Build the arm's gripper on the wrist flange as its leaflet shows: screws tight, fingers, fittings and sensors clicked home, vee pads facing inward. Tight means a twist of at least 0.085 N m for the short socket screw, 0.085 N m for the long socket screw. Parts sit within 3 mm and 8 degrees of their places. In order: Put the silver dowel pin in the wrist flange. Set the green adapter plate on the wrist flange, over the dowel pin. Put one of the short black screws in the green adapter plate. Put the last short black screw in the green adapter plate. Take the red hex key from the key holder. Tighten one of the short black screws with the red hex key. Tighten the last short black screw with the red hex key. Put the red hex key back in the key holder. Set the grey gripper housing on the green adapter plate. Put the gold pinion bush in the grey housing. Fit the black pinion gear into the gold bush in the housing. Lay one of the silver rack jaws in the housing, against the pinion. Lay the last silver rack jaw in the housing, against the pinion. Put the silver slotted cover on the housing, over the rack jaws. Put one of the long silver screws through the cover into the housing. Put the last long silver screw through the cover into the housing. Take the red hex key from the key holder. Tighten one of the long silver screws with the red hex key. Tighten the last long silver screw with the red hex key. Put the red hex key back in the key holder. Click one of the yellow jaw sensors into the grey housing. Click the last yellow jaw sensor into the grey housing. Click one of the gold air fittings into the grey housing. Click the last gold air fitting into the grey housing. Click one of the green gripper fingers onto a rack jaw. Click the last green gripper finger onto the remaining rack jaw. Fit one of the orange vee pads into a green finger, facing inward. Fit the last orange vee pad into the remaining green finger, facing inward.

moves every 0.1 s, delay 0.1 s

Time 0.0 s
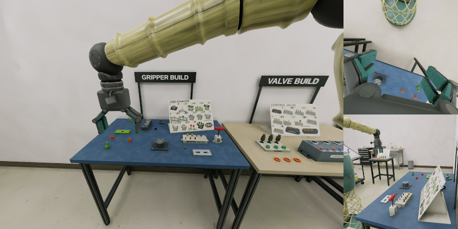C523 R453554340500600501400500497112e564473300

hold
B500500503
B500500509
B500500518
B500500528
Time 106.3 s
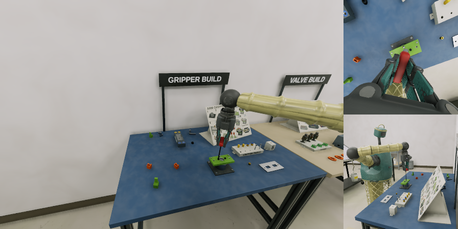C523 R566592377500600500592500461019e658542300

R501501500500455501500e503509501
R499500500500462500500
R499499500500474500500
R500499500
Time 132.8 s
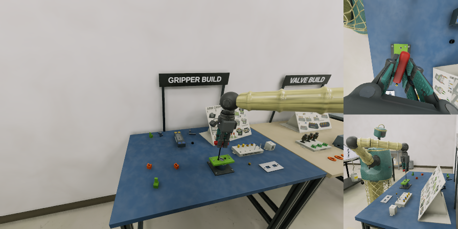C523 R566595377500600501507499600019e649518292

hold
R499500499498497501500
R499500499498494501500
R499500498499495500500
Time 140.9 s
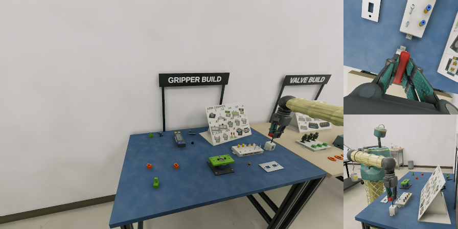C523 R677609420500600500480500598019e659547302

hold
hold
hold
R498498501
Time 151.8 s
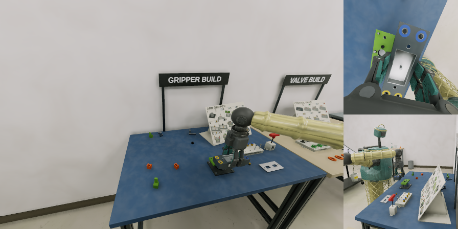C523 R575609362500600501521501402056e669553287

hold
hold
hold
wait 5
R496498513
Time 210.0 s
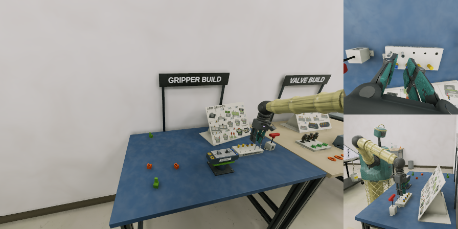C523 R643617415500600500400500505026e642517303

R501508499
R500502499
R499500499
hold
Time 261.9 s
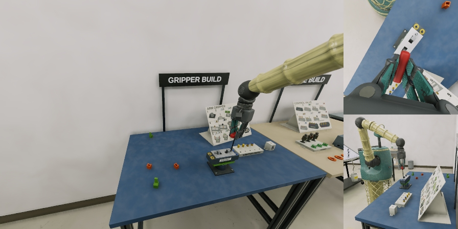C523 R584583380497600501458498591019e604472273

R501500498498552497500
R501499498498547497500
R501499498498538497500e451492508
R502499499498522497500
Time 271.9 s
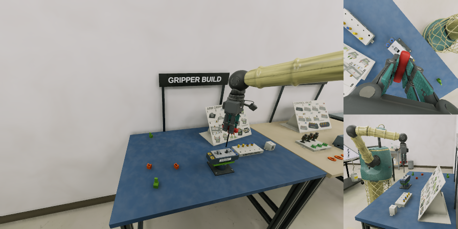C523 R571572377500600500437500422019e637495279

R491500499500449501500e516522512
R491500499500449501500e514521513
R491500499500449500500e512519512
R491500498500450500500e510518511
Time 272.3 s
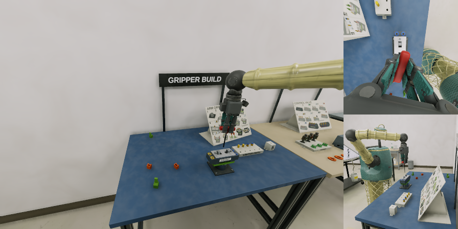C523 R568572377500600500502500400019e642502283

R492499498500449501500e510518511
R491499499500448501500e508517511
R491500499500448501500e506516511
R491500499500449500500e505515511
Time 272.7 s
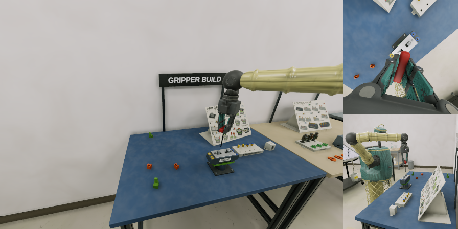C523 R564572376500600500578500438019e646511289

R491500498500449500500e505515511
R491502498500449501500e505515511
R493505499500451501500e505515510
R493508499500455501500e504514510
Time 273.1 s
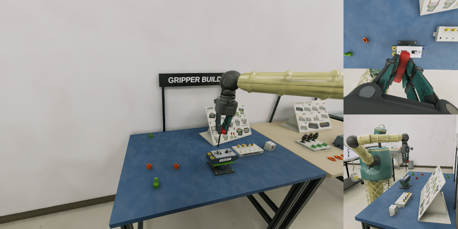C523 R561573376500600501600500502019e648517292

R493514499500466500500e503513509
R496517499500479500500
R498514499500490500500
R499509499
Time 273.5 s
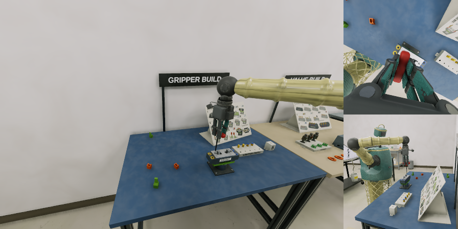C523 R559579375500600500589500546019e650523296

hold
R499500500500500500500
hold
hold
hold
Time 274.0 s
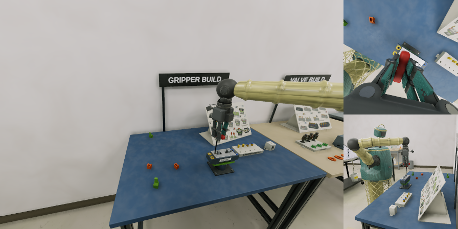C523 R559580375500600500589500546019e650523297

R500499500
hold
R500500499
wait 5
R499499500
R499499501
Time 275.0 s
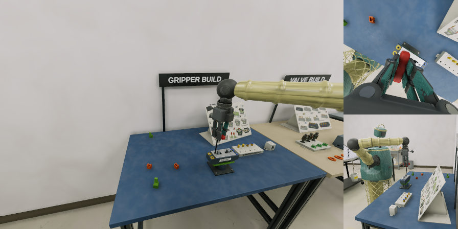C523 R559580375500600500589500546019e650523296

R500500501
R500502500
R500503499
R499504500
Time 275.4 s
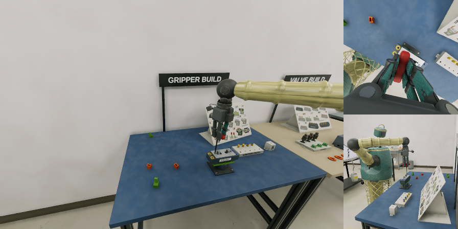C523 R559581375500600501589500546019e650523297

R499504500
hold
hold
R499502500
R499500500
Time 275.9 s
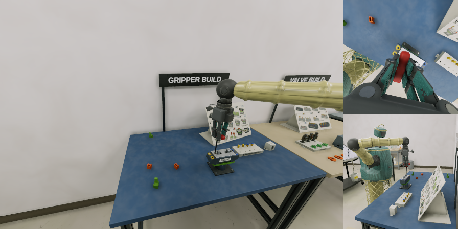C523 R559581376500600501589499546019e650523297

R499499500
R499498500
hold
R500499499
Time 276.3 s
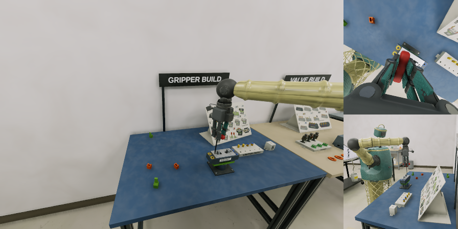C523 R559580375500600500589500546019e650523297

hold
hold
hold
hold
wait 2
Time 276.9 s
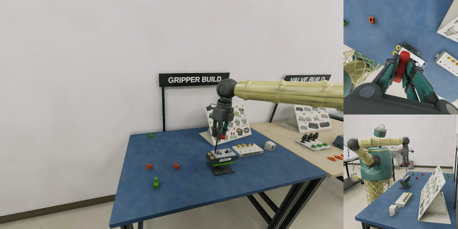C523 R559580375500600500589500546019e650523296

R500500500
R500501500
R500502500
R500502500
R499502500
hold
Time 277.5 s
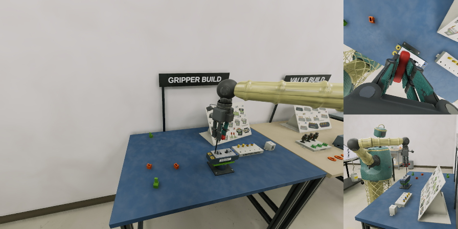C523 R559581375500600500589500546019e650523297

hold
hold
hold
R499500500501513500500
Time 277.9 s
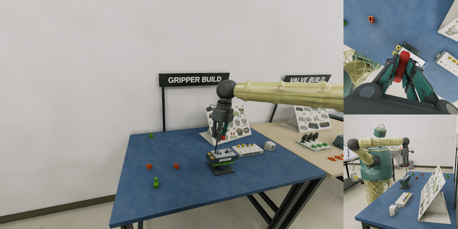C523 R559581375500600500589500546019e650523297

R499501499500527500500
R499501499500538499500e497491496
R499501499500547499500
R500501500500552500500
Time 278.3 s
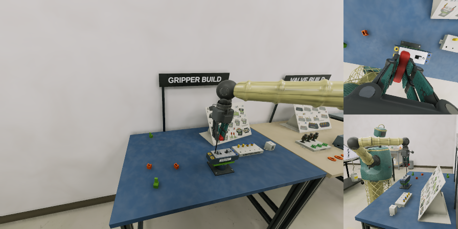C523 R559582375500600500600500492019e648519295

R501500499500552499500e492484493
R500500499499552499500
R500500500499552499500
R501500499499553498500e487479494
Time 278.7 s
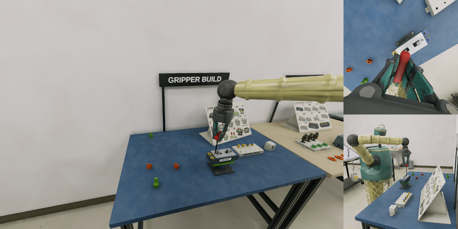C523 R559582375498600501563502423019e645511291

R501500499499554498500
R501500499499554498500
R501500499498555498500e479474493
R501500499498555497500
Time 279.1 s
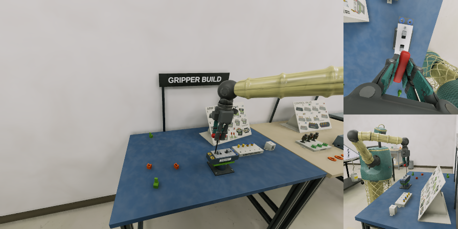C523 R559582375498600501485501401019e639502287

R501500499498554497500e474471492
R502500498498554498500
R502500498498555498500e469470491
R502500498497555497500
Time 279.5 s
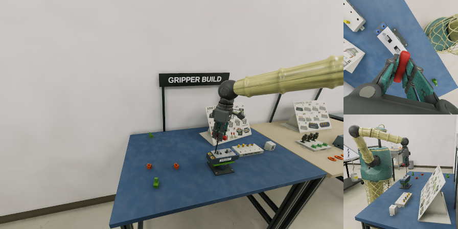C523 R559582375498600502417499445019e629490282

R501500498497554497500e460468493
R501500498497554498500
R502500497497555498500e455470492
R501500497497554498500
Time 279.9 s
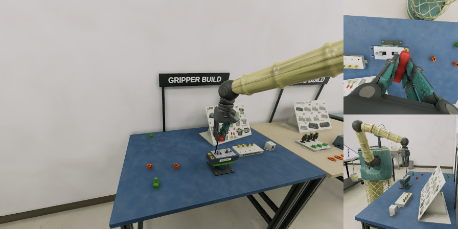C523 R560582375498600501403497525019e613478277

R501500498497554498500e447473493
R501499498497555497500e444475494
R501499498498554497500
R501499498498554497500e438479496
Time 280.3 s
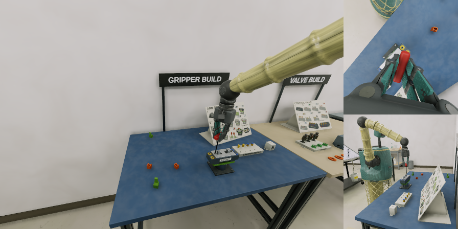C523 R560582375497600501453498588019e592467273

R501499498498554497500
R502499498498550497500e439487498
R501499498498541496500
R502499498499526496500
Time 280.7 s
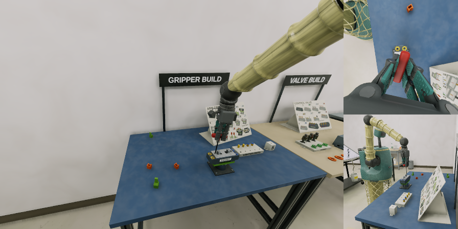C523 R560582374497600501525500597019e571462272

hold
R502499499498502497500
hold
hold
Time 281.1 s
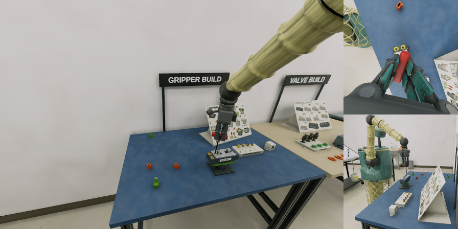C523 R560582374497600501535500594019e567461272

R501496498499495497500
R501494498499490498500
R501495499499482498500e516502500
R498498501500472499500e530504501
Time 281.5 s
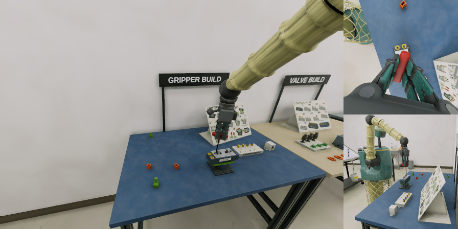C523 R561580374499600500525500597019e568461272

R499500501500459500500
R500500501499448501500e554513505
R499500501500444501500e559518507
R499500501500443500500
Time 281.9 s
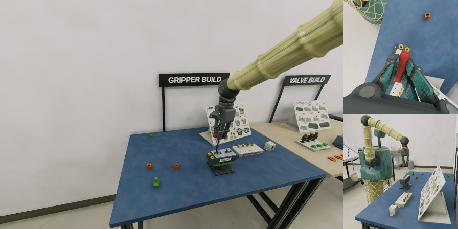C523 R560580375500600500459500591019e585465273

R498500501500443500500e553524510
R498500501500444501500
R499500501500445501500e546528511
R499501500500444500500
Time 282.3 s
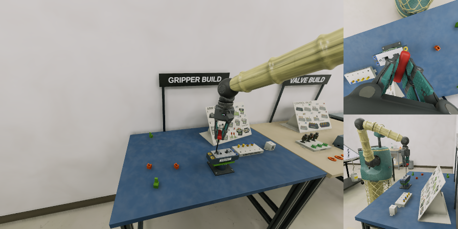C523 R560580375500600500401500516019e614478278

R498500499500443500500e539530513
R498500499499444500500
R499501500500444501500e531530513
R498501500500443501500
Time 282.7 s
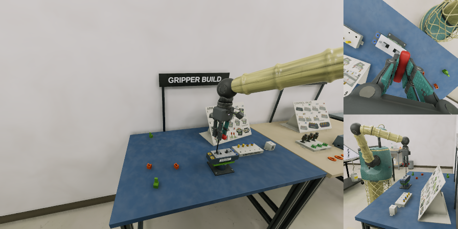C523 R559580375500600500424500435019e629491283

R498500499500443500500e525529513
R498499499500444500500
R499500500500445501500
R499500500500445501500e518526511
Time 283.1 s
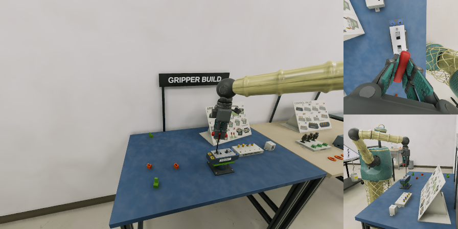C523 R559580375500600500500500400019e639503288

R498500500500445500500
R499501499500446500500
R499500499500447501500e512521509
R499499499500448501500
